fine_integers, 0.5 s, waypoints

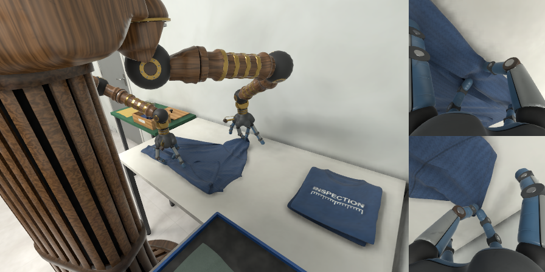R 724 -423 65, 13 -7 -99, 89 -44 14, 0, tips 0 -8 180, 115 0 177, 0 11 180, -127 0 173. L 456 -10 20, 0 0 -100, -90 44 0, 41, tips 0 31 177, 141 0 162, 0 -29 176, -146 0 158. Base. Camera -422 -579 694, 83 31 -47, 31 -95 -8
72405,-42321,6513,25652,15868,1095,0,0,-800,18048,11526,2,17698,34,1053,17990,-12662,1,17264,45637,-980,2004,-16575,26685,39,4074,0,3144,17750,14133,0,16173,3,-2890,17635,-14566,0,15794,0,0,0

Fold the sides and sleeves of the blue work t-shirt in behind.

72416,-42324,6498,25655,15865,1098,0,0,1938,16168,11603,2,17687,5,-2627,15279,-12972,1,17049,45638,-961,1940,-16573,26689,41,2524,0,2398,17477,12859,0,17091,3,-1994,17355,-13073,0,17019,-2,0,3
